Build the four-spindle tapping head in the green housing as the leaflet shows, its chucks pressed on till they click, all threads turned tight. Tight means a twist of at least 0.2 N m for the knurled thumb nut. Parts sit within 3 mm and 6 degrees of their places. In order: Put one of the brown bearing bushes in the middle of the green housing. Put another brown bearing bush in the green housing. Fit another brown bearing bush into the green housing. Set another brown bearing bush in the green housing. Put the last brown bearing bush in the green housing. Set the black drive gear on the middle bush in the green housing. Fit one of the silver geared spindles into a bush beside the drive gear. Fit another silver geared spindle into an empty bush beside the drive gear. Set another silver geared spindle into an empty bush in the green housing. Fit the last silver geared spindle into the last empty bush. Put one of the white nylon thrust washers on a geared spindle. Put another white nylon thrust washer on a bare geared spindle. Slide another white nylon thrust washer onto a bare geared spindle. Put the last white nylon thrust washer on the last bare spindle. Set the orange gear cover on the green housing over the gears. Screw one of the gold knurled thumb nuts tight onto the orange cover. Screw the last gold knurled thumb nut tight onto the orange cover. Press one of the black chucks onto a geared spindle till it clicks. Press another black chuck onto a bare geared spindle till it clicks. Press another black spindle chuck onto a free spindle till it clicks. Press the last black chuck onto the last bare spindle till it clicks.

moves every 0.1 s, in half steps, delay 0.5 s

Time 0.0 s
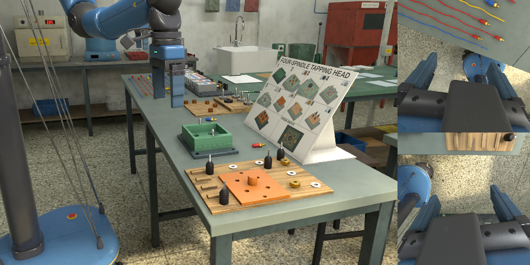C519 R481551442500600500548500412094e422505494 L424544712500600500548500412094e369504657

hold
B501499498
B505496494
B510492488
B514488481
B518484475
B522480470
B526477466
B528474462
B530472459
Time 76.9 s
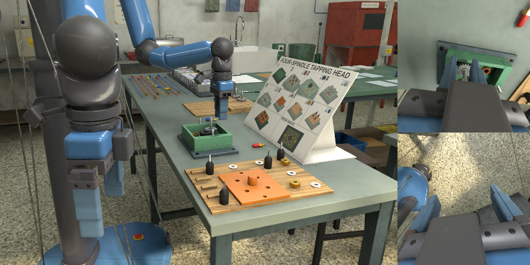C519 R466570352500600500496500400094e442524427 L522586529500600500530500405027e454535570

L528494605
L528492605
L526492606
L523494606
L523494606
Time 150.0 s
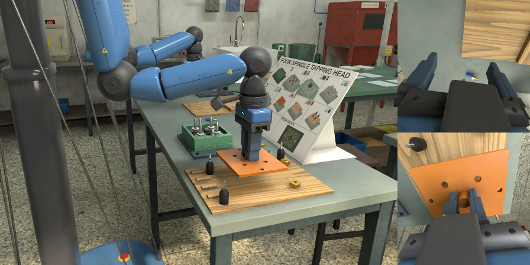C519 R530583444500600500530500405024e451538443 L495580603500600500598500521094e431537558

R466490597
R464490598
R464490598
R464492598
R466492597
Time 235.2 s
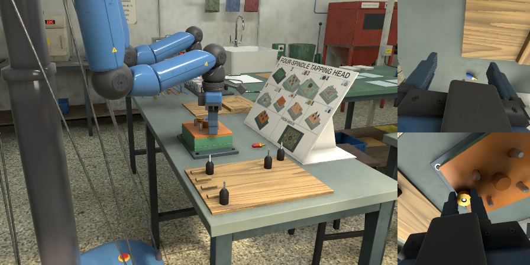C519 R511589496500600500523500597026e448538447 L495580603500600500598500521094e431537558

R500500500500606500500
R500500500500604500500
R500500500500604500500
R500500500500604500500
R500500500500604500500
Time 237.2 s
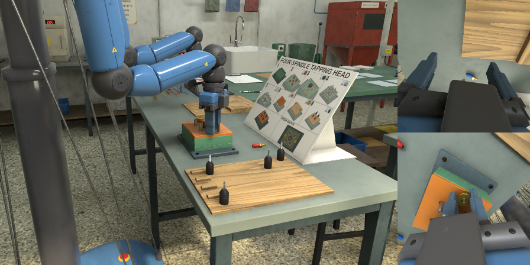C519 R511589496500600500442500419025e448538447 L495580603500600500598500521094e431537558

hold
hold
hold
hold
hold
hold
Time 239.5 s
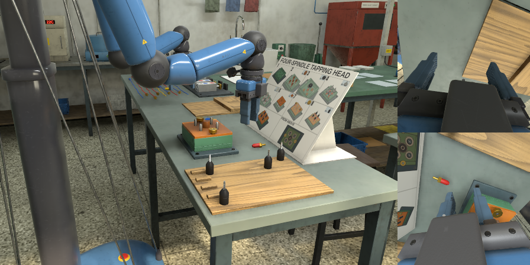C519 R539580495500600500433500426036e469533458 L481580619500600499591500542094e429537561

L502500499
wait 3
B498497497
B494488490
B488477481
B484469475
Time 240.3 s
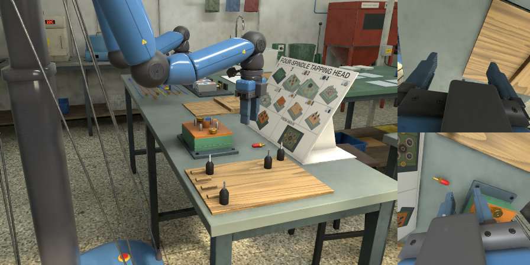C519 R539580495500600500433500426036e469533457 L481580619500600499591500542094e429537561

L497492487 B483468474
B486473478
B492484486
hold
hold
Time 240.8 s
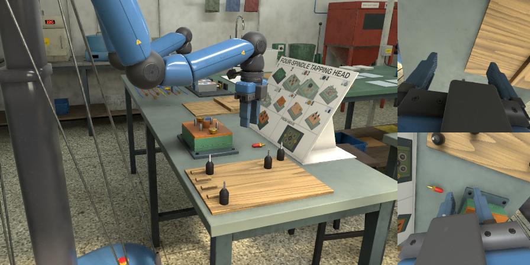C519 R537580480500600499429499429036e465533445 L485581607500600499593501537094e430537551

hold
R502500503500500500500
R498498491
hold
hold
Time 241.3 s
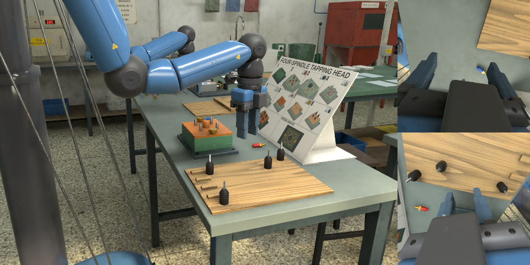C519 R534580464500600500426500433036e461533434 L488580593500600500594500533094e430537541

hold
hold
hold
R504500499500488500486
R511500494500476500500
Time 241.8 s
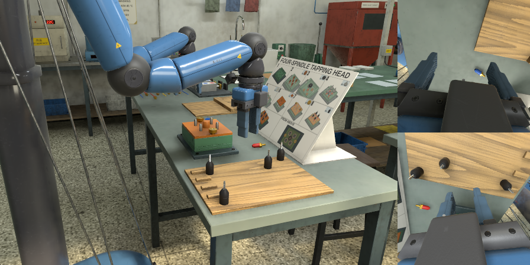C519 R534580464500600501426500433036e461533435 L488580593500600500595500533094e431537541

R514502495500468500500
R516502498500466500500
R517502499500466500500
R516500501500466500500
R514500499500466500500
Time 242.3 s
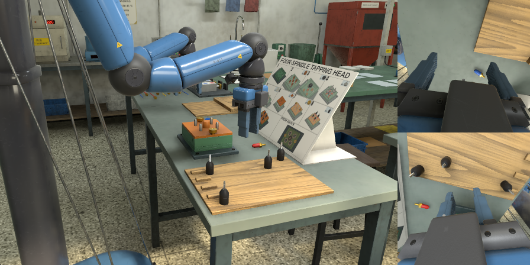C519 R535580465500600500432500426036e462533435 L488580594500600499594500533094e431537541

R515502496500466500500
R515502496500464500500
R516502498500464500500
R516502498500466500500
R516502498500466500500
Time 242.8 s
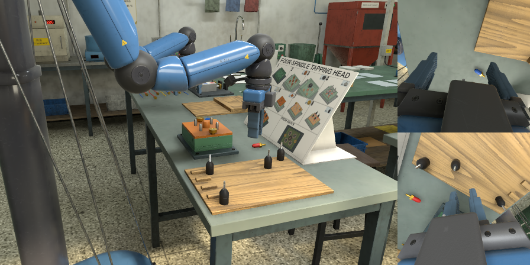C519 R539581465500600500460500408022e465532436 L488580594500600499594500533094e430537541

R516502498500466500500
R514502499500466500500
R514502499500466500500
R516504498499466498500
R515508496500470497500
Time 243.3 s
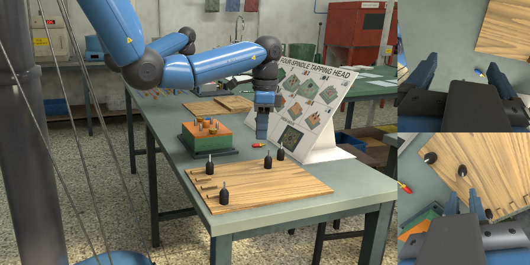C519 R544581464500600500492500400022e469530436 L488580594500600499594500533094e430537541

R510512497500474500500
R507516500500484500500
R503520500
hold
R499504498
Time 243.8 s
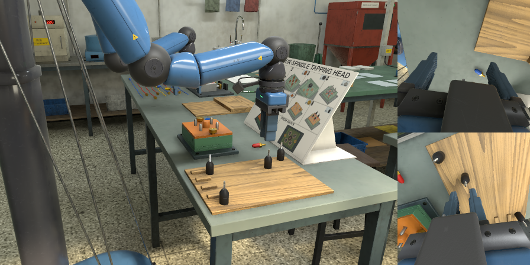C519 R548583463500600500524500403022e473528437 L488580594500600499594500533094e430537541

hold
hold
hold
hold
hold
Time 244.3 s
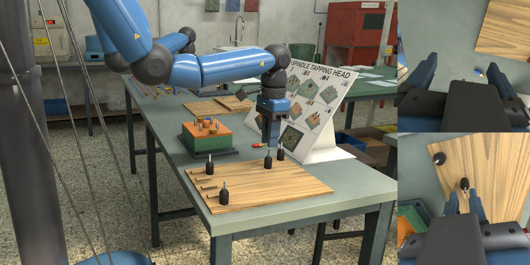C519 R549587463500600500531500405022e473528437 L488580594500600499594500533094e430537541

hold
R499498498
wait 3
R500518500
R499536498
R499540498501500502500
R502534499
R502518499
hold
hold
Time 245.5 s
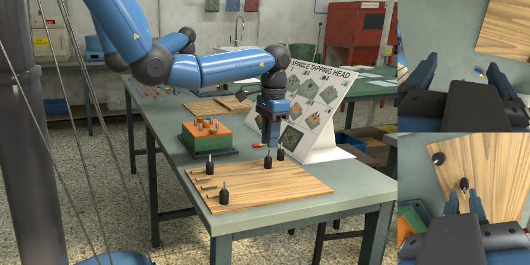C519 R549589463500600500530500405022e473528437 L488580594500600499594500533094e430537541

R498500501500500500478
hold
hold
hold
hold
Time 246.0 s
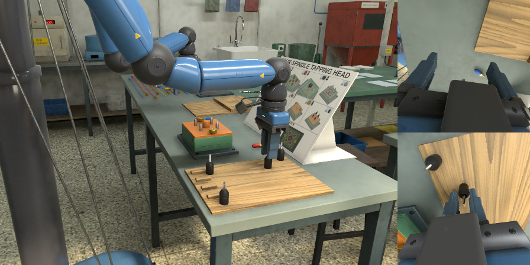C519 R549595463499600500530500405022e474527437 L488580594500600499594500533094e430537541

hold
hold
hold
hold
hold
R498484501
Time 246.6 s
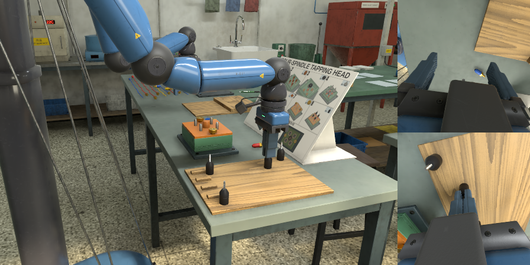C519 R549595463499600500530500405004e474527437 L488580594500600499594500533094e430537541

R495470506
R479460531
R460456559
R449456577
R442460585
R442462588
R442464588
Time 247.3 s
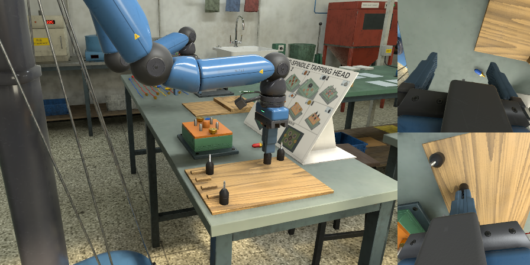C519 R547590466499600500530501405003e472528438 L488580594500600499594500533094e431537541

R443464587
R443464587
R442464588
R442464588
R445470583
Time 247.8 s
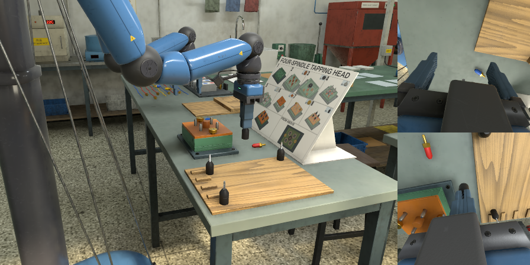C519 R532579488500600500530500405003e466530445 L488580594500600499594500533094e430537541

R450478576
R465496552
R481514527
R493526510
R497528502
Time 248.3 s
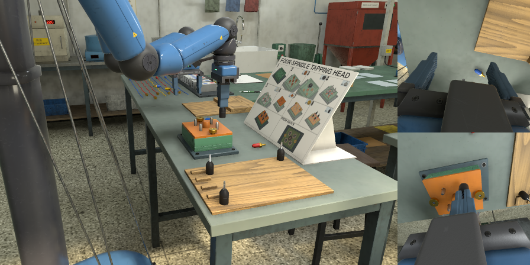C519 R516570512500600500530500405003e463527455 L488580594500600499594500533094e431537541

R500518500
hold
hold
hold
R499504498
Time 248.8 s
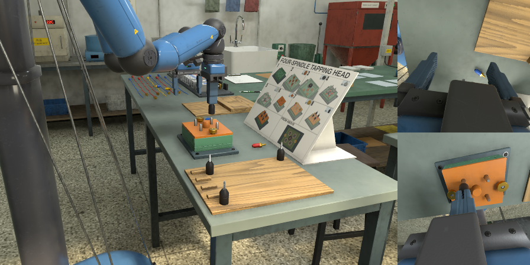C519 R511573520499600500530500405003e462526459 L488580594500600499594500533094e430537541

R499510498
R499516498
R500516500
R500518500
R500518500
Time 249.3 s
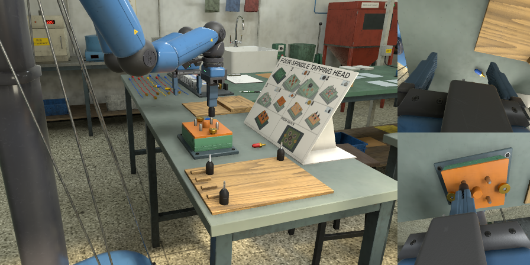C519 R511575520499600500530500405003e461526458 L488580594500600499594500533094e430537541

R499518498
R499518498
R499524498
R500528500
R500528500
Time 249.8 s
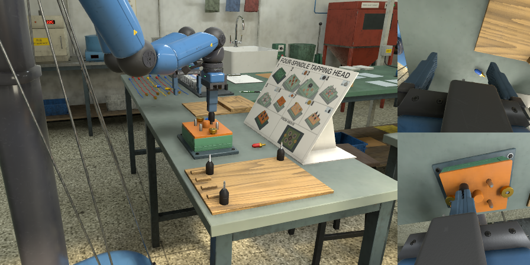C519 R511579520499600500530500405003e461526458 L488580594500600499594500533094e430537541

hold
hold
R500520497
R500510497
R499502498
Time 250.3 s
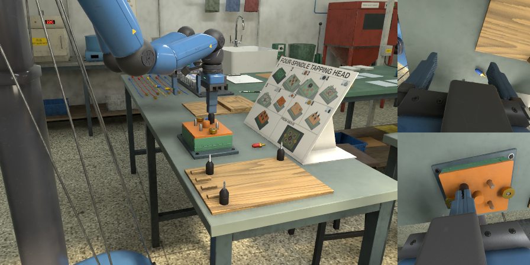C519 R511580520500600500530500405004e461526459 L487580594500600500594500533094e430537541

R500494500
hold
R499494498
hold
hold
R500498500
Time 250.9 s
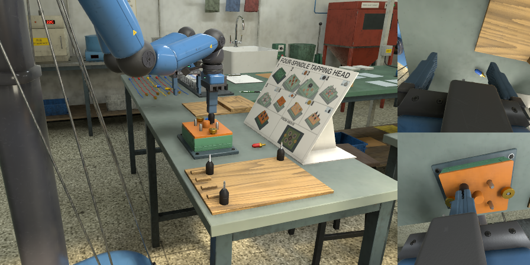C519 R511580520499600500530500405004e461527458 L488581594500600499594500533094e431537541

R500500500500500500517
hold
hold
hold
hold
hold
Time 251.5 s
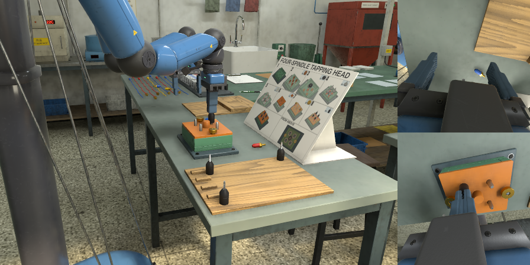C519 R511579520499600500530501405004e461527458 L488580594500600499594500533094e431537541

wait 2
R501486502
R507472502
R530476510
R554488514
R572500495
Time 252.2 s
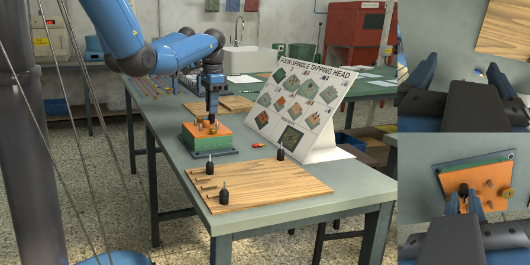C519 R511579520499600500530501405021e461527458 L488580594500600499594500533094e430537541

R580508466
R580512441
R577512423
R572512417499500498500
R568510415
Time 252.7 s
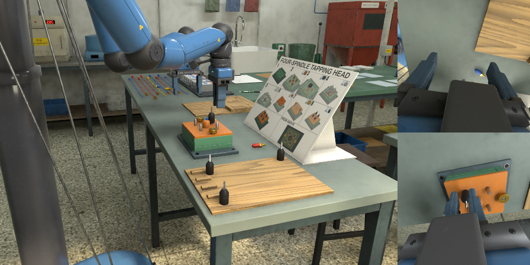C519 R521575521499600500531500405021e468522462 L488580594500600499594500533094e430537541

R567510413
R567512413
R565512414
R562514420
R548514435
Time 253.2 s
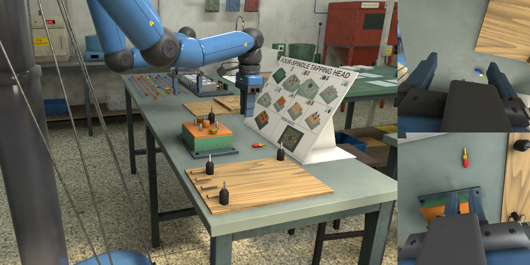C519 R542579501499600500530500405021e477520455 L488580594500600499594500533094e430537541

R533514457
R516518478
R504520495
R498514501
R498506501
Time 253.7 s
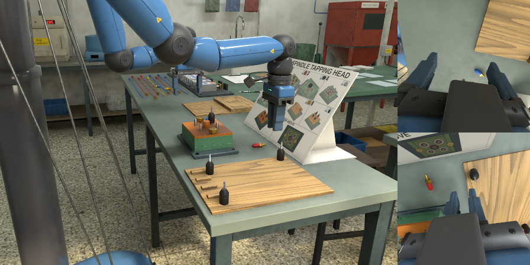C519 R559582479499600500531500405021e486517447 L488580594500600499594500533094e430537541

hold
hold
R500518500
R500536500
R500538500
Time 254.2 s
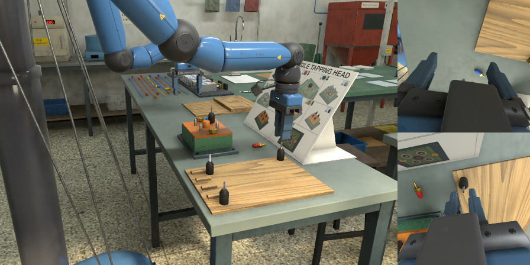C519 R561586477500600500531500405021e488516446 L488580594500600499594500533094e430537541

R500530500
R500518500
hold
hold
R497500500500500500480
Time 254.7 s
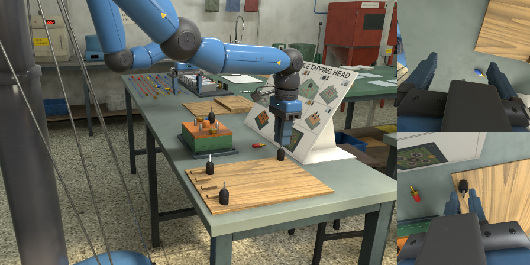C519 R561593477500600500530500405021e490514447 L488580594500600499594500533094e430537541

hold
R500500500
hold
hold
hold
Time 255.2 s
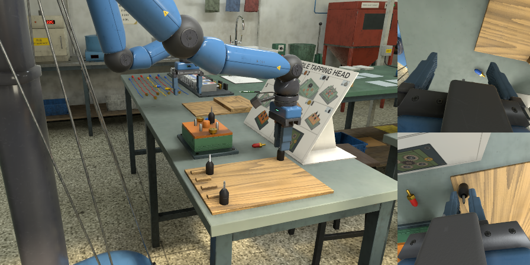C519 R561595477500600500530500405021e490514447 L488580594500600499594500533094e430537541

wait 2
R498486501
R494470505
R472460519
R446456534
R425456547
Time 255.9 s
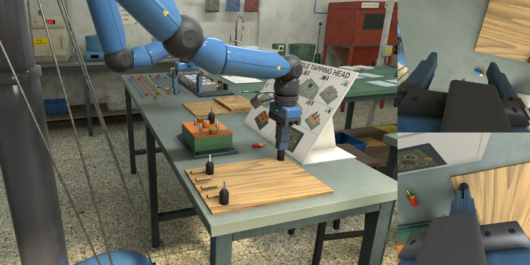C519 R561595477500600500530500405003e490514447 L488580594500600499594500533094e430537541

R417458553
R413462554
R414462556
R414464556
R416464555
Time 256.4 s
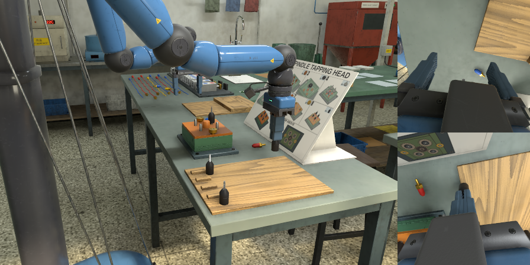C519 R553586482500600500530500405003e480522447 L488580594500600499594500533094e431537541

R419468552
R427472549
R446484534
R469496522
R485512509
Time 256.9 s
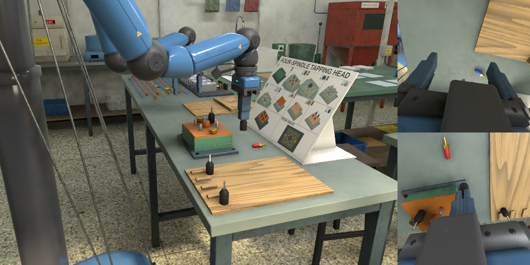C519 R530576497500600500530500405003e466528449 L488580594500600499594500533094e431537541

R494522502
R500516500
hold
hold
hold
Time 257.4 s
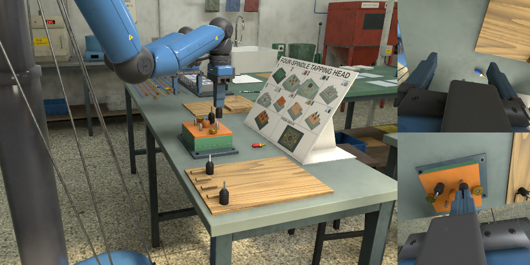C519 R515571507500600500530500405003e460530451 L488580594500600499594500533094e430537541

R500504500
R500510500
R499516498
R500518500
R500518500
R500516500
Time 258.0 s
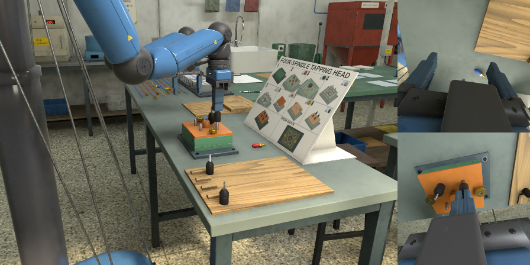C519 R515574507500600500530500405003e460530451 L488580594500600499594500533094e430537541

R500516500
R499518498
R499524498
R499530498
R499530498
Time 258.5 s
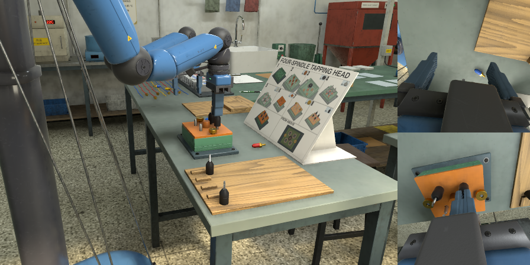C519 R515579507500600500530500405003e459530450 L488580594500600499594500533094e430537541

hold
hold
R499520498
R499510498
R500502500
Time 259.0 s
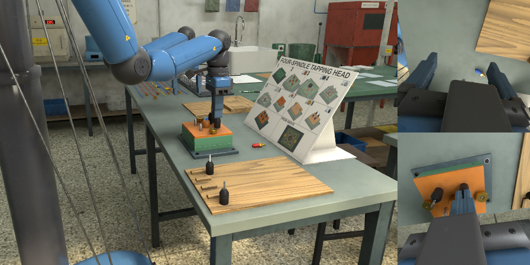C519 R515580507501600500530500405004e459530450 L487580594500600500594500533094e430537541

R500494500
R499492498
hold
hold
hold
R500496500
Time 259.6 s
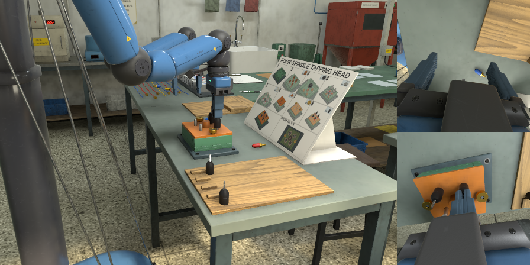C519 R515580507500600500530500405004e459530450 L488581594500600499594500533094e431537541

R500500500500500500517
hold
hold
hold
hold
